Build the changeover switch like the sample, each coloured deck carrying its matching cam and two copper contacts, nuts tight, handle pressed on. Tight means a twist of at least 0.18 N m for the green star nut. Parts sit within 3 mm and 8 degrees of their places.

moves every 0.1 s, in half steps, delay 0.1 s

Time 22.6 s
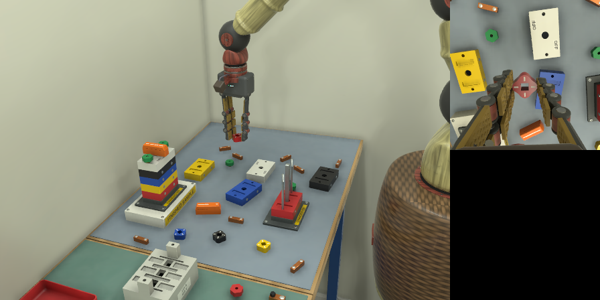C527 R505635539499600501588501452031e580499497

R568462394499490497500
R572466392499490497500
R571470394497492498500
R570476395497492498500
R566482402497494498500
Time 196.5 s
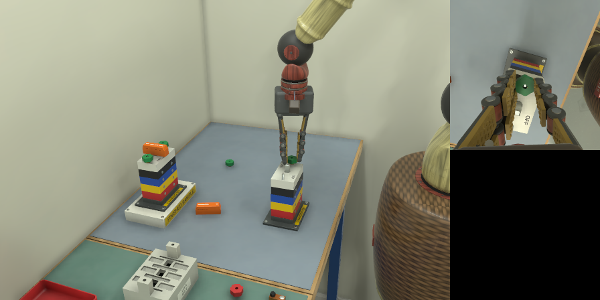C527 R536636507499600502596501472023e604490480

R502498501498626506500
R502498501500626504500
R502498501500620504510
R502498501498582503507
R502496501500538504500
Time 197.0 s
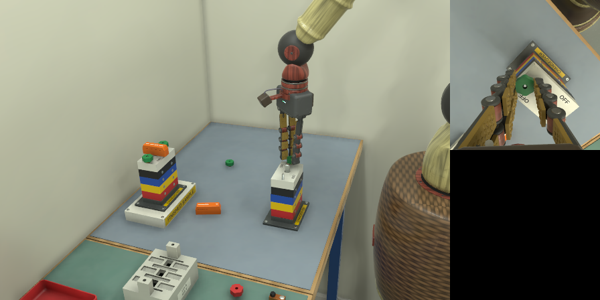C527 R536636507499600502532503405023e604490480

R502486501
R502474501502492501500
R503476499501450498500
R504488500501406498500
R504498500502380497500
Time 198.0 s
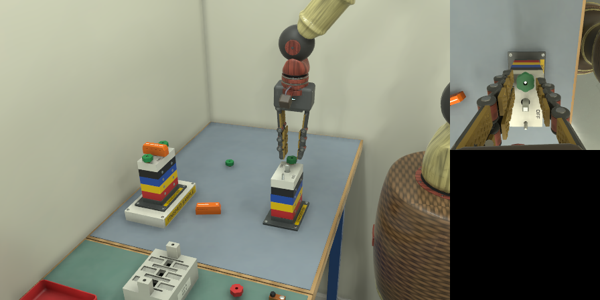C527 R536633507498600502599502487030e607489479

R502498501502374497500
R502498501502374497500
R502498501502374497500
R503498499502374497500
R503498499502374497500
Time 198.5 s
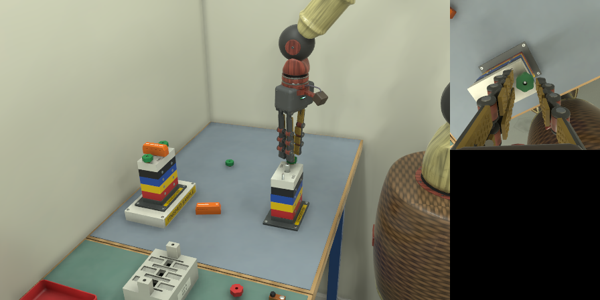C527 R536633507498600502558499582030e606489479

R504498500502374497500
R503498502502374497500
R502498501502374497500
R502498501501374498500
R503498499501374498500
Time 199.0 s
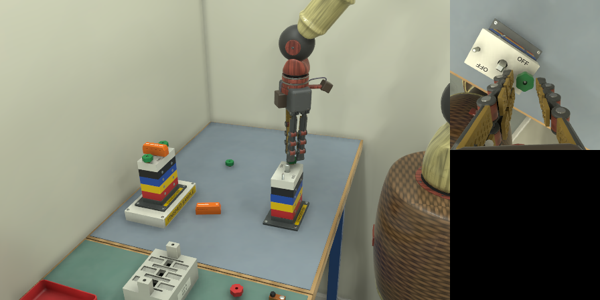C527 R536633507498600502464497593030e606488479

R504498500502374497500
R503498499504374498500
R502498501502374497500
R502498501502374497500
R502496501502374497500
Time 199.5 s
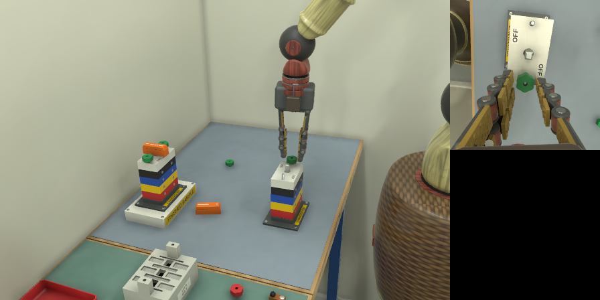C527 R536633507498600502400498501030e606488479

R503498499501382498500
R504510500501422498500
R503520502500468500488
R502516501500492500500
R502504501
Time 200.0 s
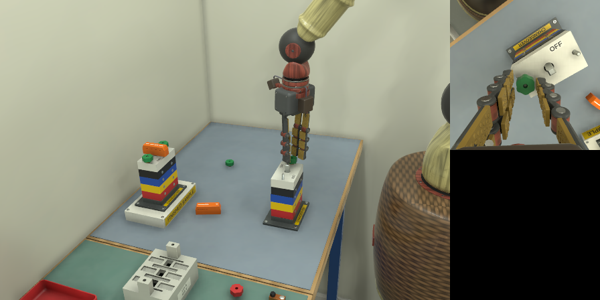C527 R536636507498600502421500438030e603489480

R503498499502498501500
hold
hold
hold
hold
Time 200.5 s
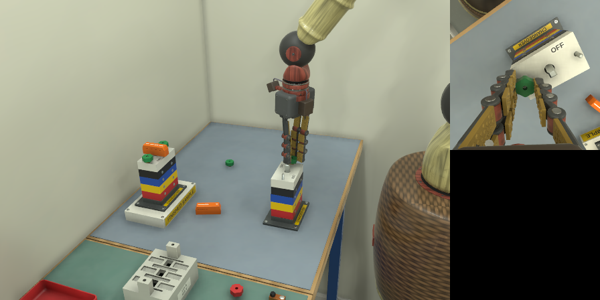C527 R537636507498600503422500437023e604489480

R502498501500500500493
hold
R502496501500500500504
hold
hold
R502498501499548502500
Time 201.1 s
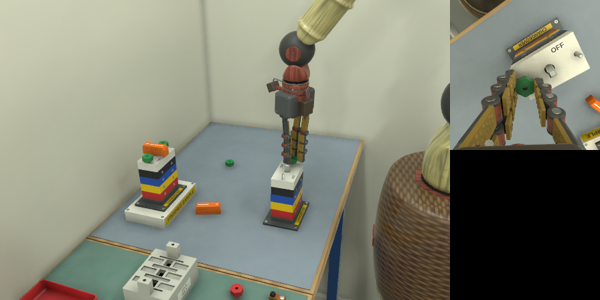C527 R537636507498600503422500437023e604489480

R502498501498596503500
R502498501497622505500
R503498502497624505500
R503498502497626505500
R503498502497626505500
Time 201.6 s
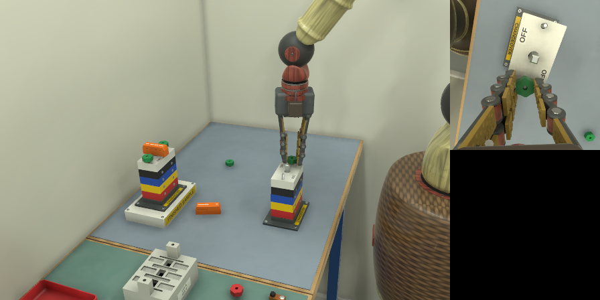C527 R536636507499600502404498527023e603489480

R503498502497626505500
R504498500498626503500
R504498500498626503500
R504498500498626503500
R504498500497626505500
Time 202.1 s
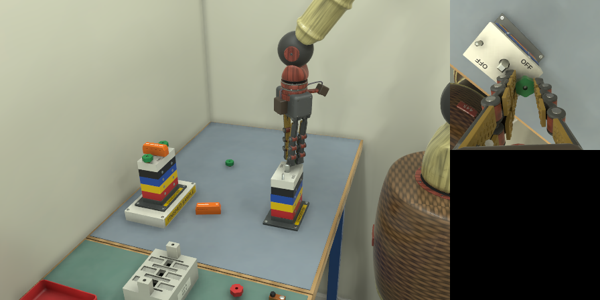C527 R536637507499600502479497598023e603490480

R506498499498624503500
R506498499498624503500
R506498499498626503500
R506498499498626503500
R506498499497626505500
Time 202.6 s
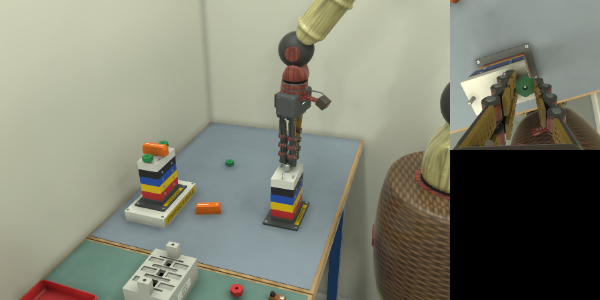C527 R536637507498600503569499573023e604490480

R506498499495626504500
R504498498495626504500
R504498498495624504500
R504498498497624505500
R504498498497626505500
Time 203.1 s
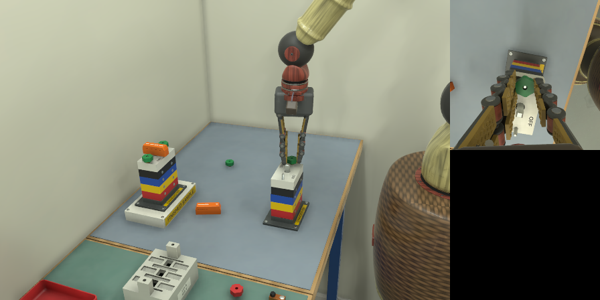C527 R536637507498600502593502464023e604490480

R504498498498626503500
R502498497498626503500
R501498498498618503510
R501498498498580503507
R501496498499536502500
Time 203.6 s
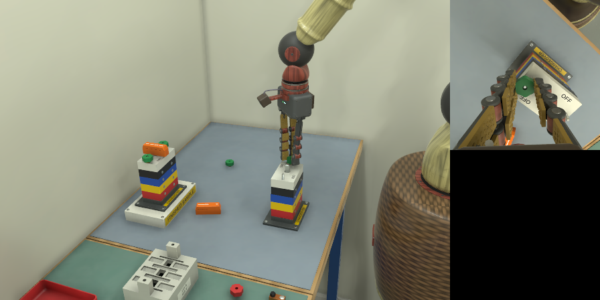C527 R537637507499600502522502403023e603490480

R501484498499510502500
R503474499499494502500
R504478500502452501500
R504490500503406499500
R502496501502378497500
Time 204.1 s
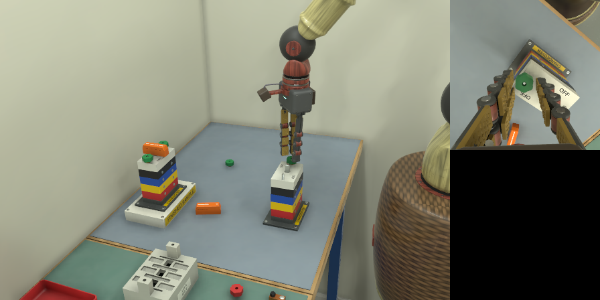C527 R537633507498600503547503412030e606489479

R499498502502374497500
R501498503502374497500
R503498499502374497500
R504496500502374497500
R504498500502374497500
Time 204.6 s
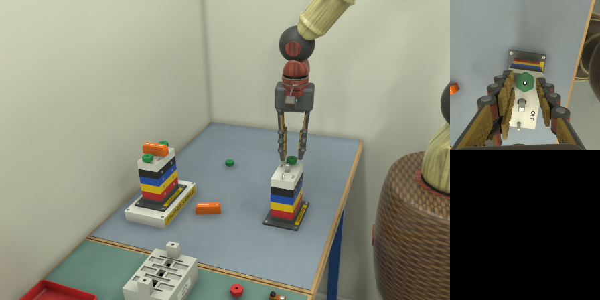C527 R536634507498600503599502490030e606489479

R503498502502374497500
R502498501502374497500
R502498501502374497500
R503498499502374497500
R503498499502374497500
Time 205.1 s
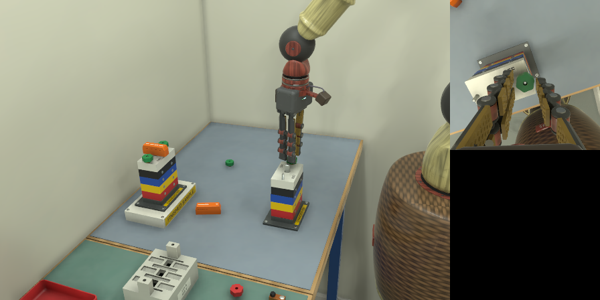C527 R536634507498600503546499589030e606489479

R502498501502374497500
R503498502502374497500
R503498502502374497500
R503496499502374497500
R502496501502374497500
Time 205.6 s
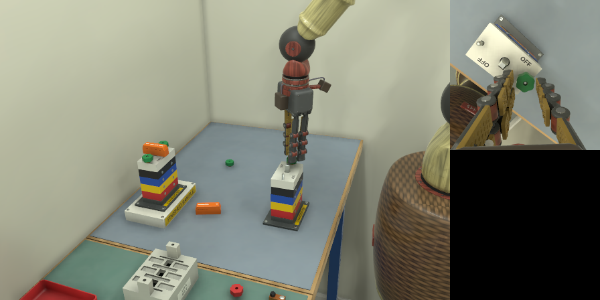C527 R537634507498600502452497588030e606489479

R502498501502374497500
R502498501501374498500
R502498501501374498500
R503496502502374497500
R504496500504374498500
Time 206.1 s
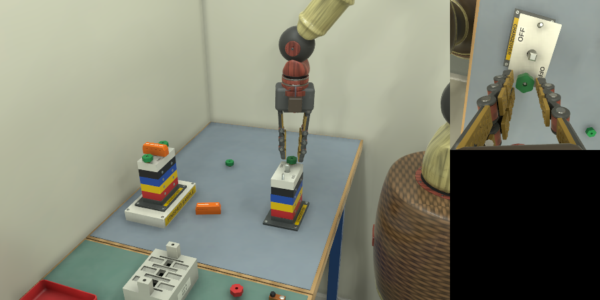C527 R536634507498600502401499487030e605488480

R503498499503382499500
R503510499501422498500
R502520501501466498488
R502518501500492500500
R502506501500496500500
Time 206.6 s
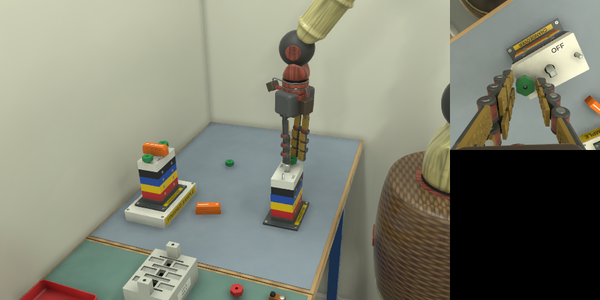C527 R536637507498600502424500435030e603489480

hold
hold
hold
hold
hold
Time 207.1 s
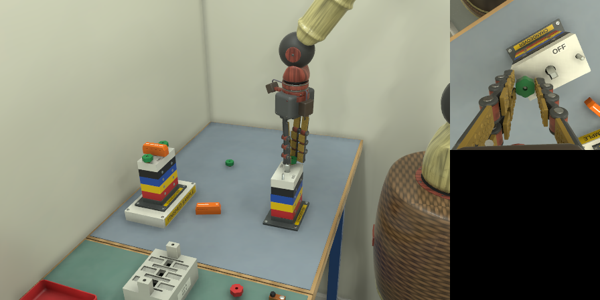C527 R537637507498600502424500435023e603489480

hold
hold
R502498501499500502493
hold
R502498501500500500504
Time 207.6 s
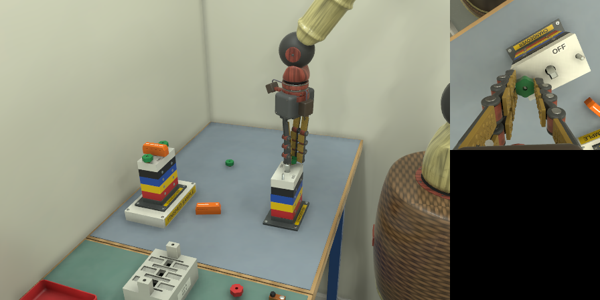C527 R537637507498600502424500435023e603489480

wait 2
R502498501499548502500
R502498501498596503500
R502498501498624503500
R502498501497626505500
R503498502497626505500
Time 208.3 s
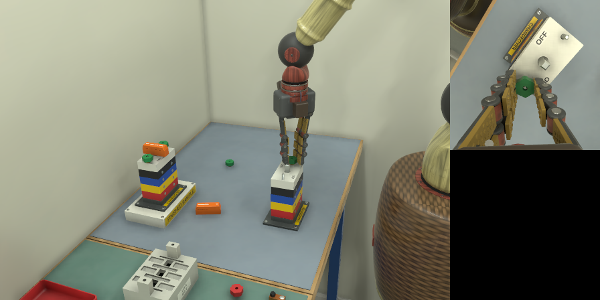C527 R536637507499600503400499492023e603490481

R503498502498626506500
R503498502500626504500
R504498500498626503500
R504498500497626505500
R504498500497628505500
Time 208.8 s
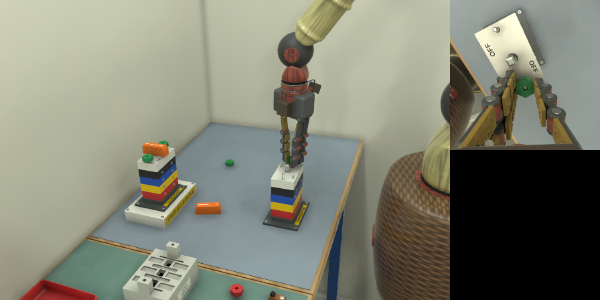C527 R536637507499600502446497584023e603490480

R504498500498628503500
R504498500498626503500
R506498499498626503500
R506498499498626503500
R506498499498626503500
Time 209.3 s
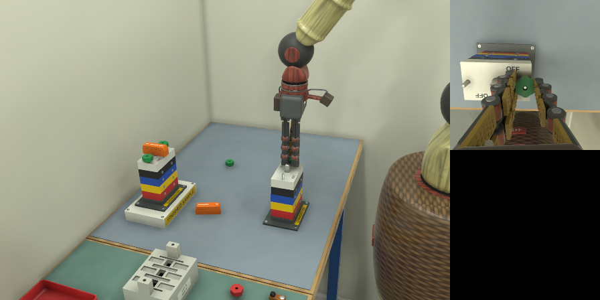C527 R536637507498600503540498592023e603490480

R506498499497626505500
R506498499497626505500
R504498498495626504500
R504498498495626504500
R504498498497628505500
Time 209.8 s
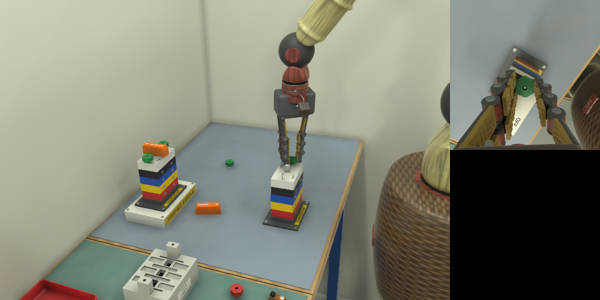C527 R536637507499600503600501496023e603490480

R504498498497628505500
R504498498497626505500
R502498497497626505500
R501498498498618503510
R501498498499580502507
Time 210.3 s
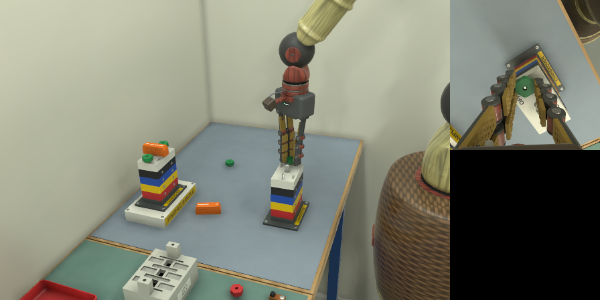C527 R537637507498600502543503410023e603490480

R501496498499538502500
R503486499
R502474501499494502500
R502476501500452500500
R503488499501406498500
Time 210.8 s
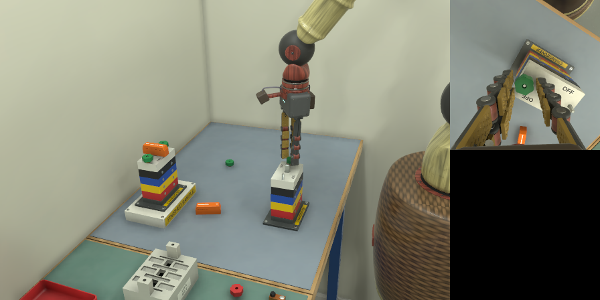C527 R536634507498600502522502402030e606489479

R502498501502378497500
R502498501502374497500
R502498501502374497500
R504496500502374497500
R504498500502374497500
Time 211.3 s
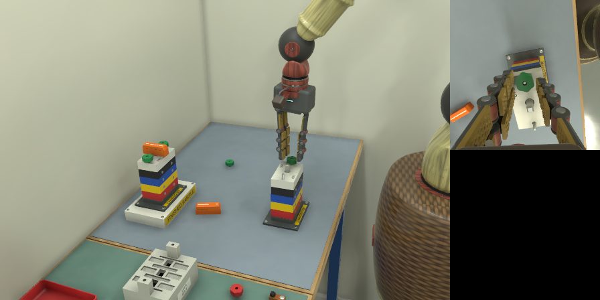C527 R536634507498600502595502468030e605489479

R503496502501374498500
R502498501501374498500
R502498501502374497500
R503498499502374497500
R502498501502374497500
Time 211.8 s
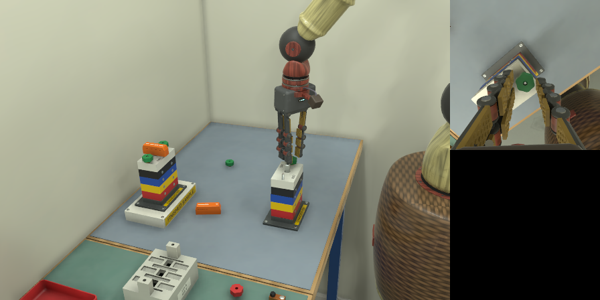C527 R536634507498600502572500569030e605489480

R503496502501374498500
R503498502502374497500
R504496500504374498500
R503498499504374498500
R503496499501374498500
